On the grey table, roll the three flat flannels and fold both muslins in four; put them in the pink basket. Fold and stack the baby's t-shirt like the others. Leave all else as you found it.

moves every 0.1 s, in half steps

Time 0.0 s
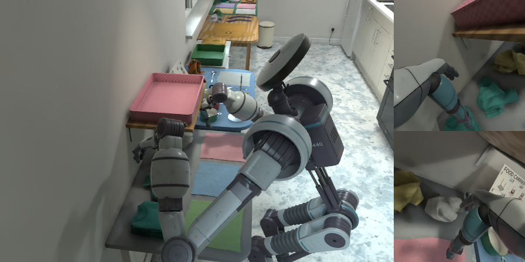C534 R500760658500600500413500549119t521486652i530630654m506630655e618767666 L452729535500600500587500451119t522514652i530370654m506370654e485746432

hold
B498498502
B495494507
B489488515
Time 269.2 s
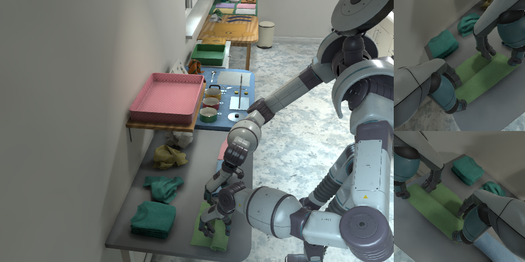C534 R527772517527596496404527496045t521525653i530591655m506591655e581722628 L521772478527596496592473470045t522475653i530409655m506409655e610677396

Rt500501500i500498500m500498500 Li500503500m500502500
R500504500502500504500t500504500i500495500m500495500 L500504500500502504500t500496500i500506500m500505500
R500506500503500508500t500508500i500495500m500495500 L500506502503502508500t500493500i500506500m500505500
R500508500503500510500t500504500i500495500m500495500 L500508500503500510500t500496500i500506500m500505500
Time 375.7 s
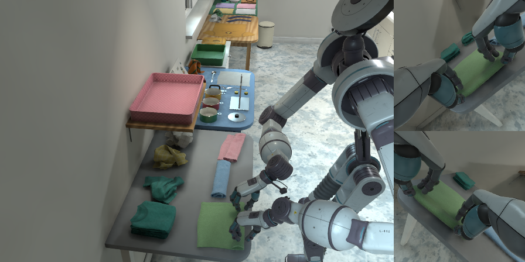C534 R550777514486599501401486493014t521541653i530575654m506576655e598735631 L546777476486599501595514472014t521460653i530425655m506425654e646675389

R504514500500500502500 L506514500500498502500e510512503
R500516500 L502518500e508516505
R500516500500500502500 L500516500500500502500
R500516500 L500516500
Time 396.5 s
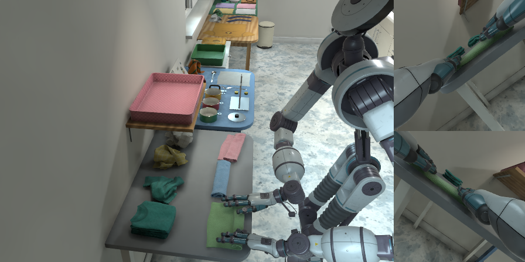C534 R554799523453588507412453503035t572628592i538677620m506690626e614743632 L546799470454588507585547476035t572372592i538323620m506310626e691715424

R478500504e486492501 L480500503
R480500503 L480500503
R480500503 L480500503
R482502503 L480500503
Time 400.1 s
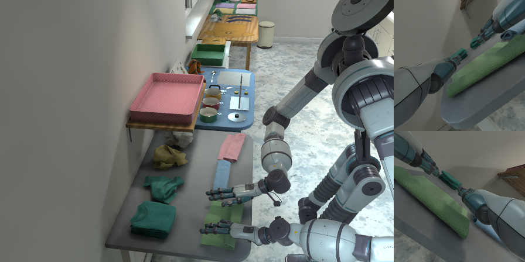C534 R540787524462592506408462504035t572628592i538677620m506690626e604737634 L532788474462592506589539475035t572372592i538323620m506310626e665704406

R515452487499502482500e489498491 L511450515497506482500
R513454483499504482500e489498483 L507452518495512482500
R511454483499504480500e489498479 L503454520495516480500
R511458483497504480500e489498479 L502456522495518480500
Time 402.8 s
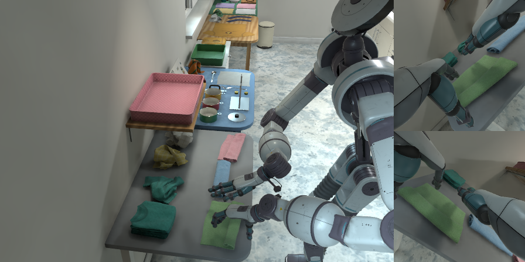C534 R545771518485599504402485508036t575626593i537676621m506689626e600737627 L535772481485599504590515458119t523514652i530374655m506370654e632670388

Rt526443536i495476522m500476519
Rt499410553i494466525m500464522
Rt447394547i495468519m500458516
Rt432417524i497479511m500466510
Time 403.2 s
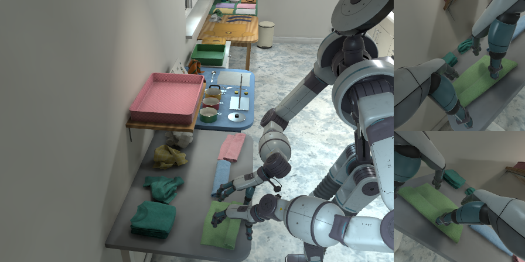C534 R545772518485599504401485508101t563519654i530637650m506643651e600737627 L535772481485599504590515458119t522514652i530374655m506370654e632670388

Rt449457505i499489505
Rt479478496
Rt488491497
Rt493500500i500498501m500498500 Lt499495502i500499500m500502501
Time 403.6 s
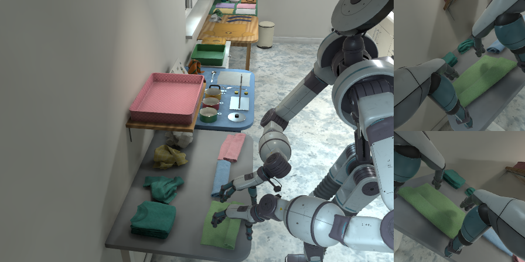C534 R545771518485599504402485508119t524487652i530630653m506631655e600737627 L535772481485599504590515458119t522514652i530374655m506370654e632670388

Rt495508501i500496502m500495500 Lt499491501i500502500m500505500
Rt499511501i500493501m500492500 Lt500489501i500506500m500508500
Rt499511500i500490501m500490500 Lt500488501i500509500m500510500
Rt500510500i500492500m499490500 Li500509499m500511500
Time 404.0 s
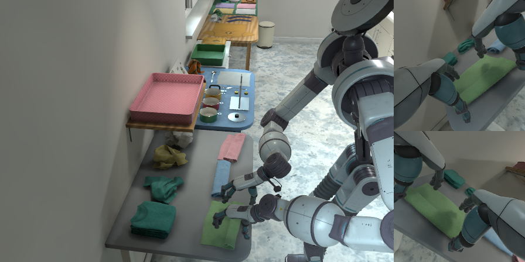C534 R545771518485599504402485508098t521501654i530619656m506621655e600737627 L535772481485599504590515458099t521501654i530382655m506380654e632670388

Rt500510500i500495499m499490500 Li500509500m500511500
Rt500510500i500495499m500490500 Li500510500m500510500
Rt500510500i500492499m500489500 Lt500500498i500510500m500510500
Rt500509500i500491500m500489500 Lt500496499i500511500m500510500
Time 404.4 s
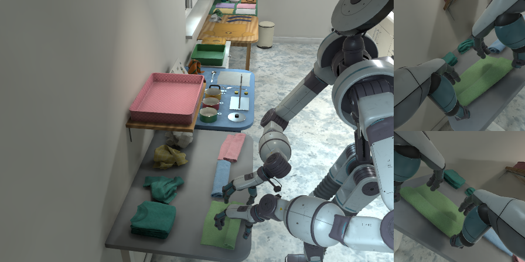C534 R545771518485599504402485508074t522513654i530610655m506607655e600737627 L535772481485599504590515458081t521497654i529395655m506394654e632670388

Rt500508500i500491500m500489500 Lt500492499i500510500m500511500
Rt500508500i500490500m500490500 Lt500490500i500511500m500511500
Rt500508500i500489500m500490500 Lt500489500i500511500m500511500
Rt500508500i500489500m500489500 Lt500489500i500511500m500511500
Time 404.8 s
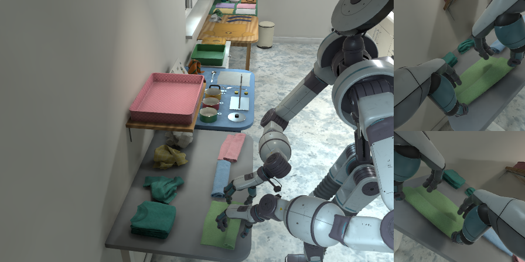C534 R545771518485599504402485508051t521523654i530597655m506593655e600737627 L535772481485599504590515458055t521484653i529410655m506408654e632670388

Rt500509500i500489500m500489500 Lt500489500i500510500m500511500
Rt500510500i500490500m500489500 Lt500490500i500505500m500505500
Rt500505500m500495500 Lt500489500i500505500m500505500
Rt500504500i500494500m500496500 Lt500489500m500504500
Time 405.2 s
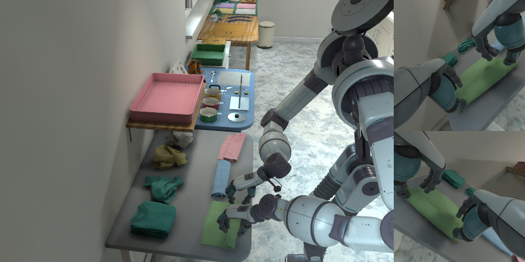C534 R545771518485599504402485508030t522533654i530585655m506582655e600737627 L535772481485599504590515458033t521471653i529418655m506417654e632670388

Rt500501499i500498499 Lt500499500m500502500
Rt500506498i500496499m500497499 Lt500500499
Rt500502500i500497500m500499500 Lt500498500m500501500
Rt500502500i500498500m500499500 Lt500498500i500501500m500501500
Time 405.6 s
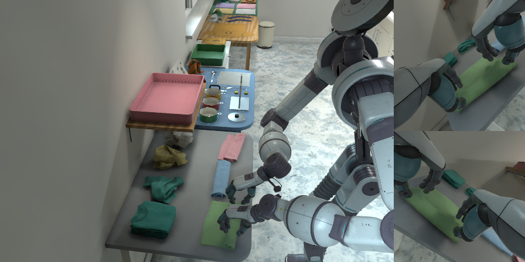C534 R545771518485599504402485508023t522536653i529581654m506580654e600737627 L535772481485599504590515458028t522468653i529419655m506419654e632670388

Rt500504499i500497499m500498499 Lt500495499i500504499m500502499
Rt500499500i501500500m500501500 Lt500498500i501500500m500501500
Li501500500
Ri500501501 Lt500497500i500501500m500501500
Lt500499500i500499500m500499500
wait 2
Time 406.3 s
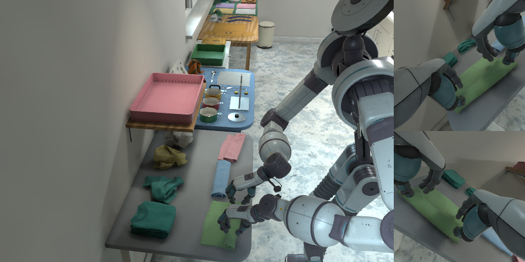C534 R545771518485599504402485508024t521536653i530580655m506580654e600737627 L535772481485599504590515458024t522464653i530420654m506420654e632670388

hold
R504506498t500499500i500501500m500501500 L504504496t500502500i500498500m500499500
R508510493500502502500 L506510494500502502500
R509512491t500499500m500501500 L507512491m500499500
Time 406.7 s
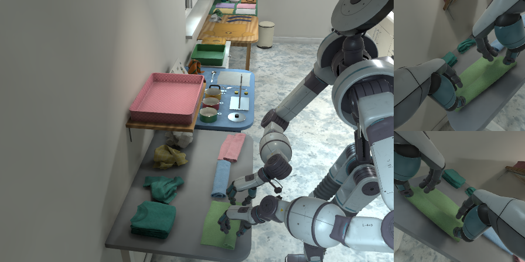C534 R546773517484599504402484509026t521535653i530581655m506581655e601737627 L536773480484599504589516457027t521466653i530418654m506419654e633669388

R509510491500502502500 L507512491
R509512491500502502500 L507512491502502502500
R509514491 L508512493
R506514496 L506514496
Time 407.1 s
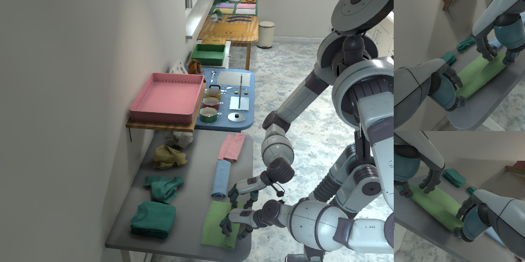C534 R548775516484599505402483510026t521535653i530581655m506582655e603739625 L537775478483598505588517457027t521466653i530418654m506418654e635669388

R502514500 L500514500
R500516500e498498502 L500516500
R498516500500500502500 L500514500
R498514500 L500514500
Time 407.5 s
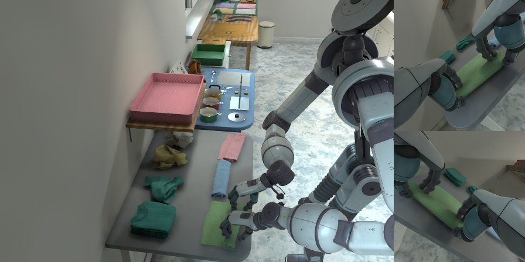C534 R547778516483598505402482510026t521535653i530581655m506582655e603739625 L537778478483598505588517457027t521466653i530418654m506418654e636672389

R502516500 L500516500
R500516500 L500516500500500502500
R500514500 L500516500
R500510500
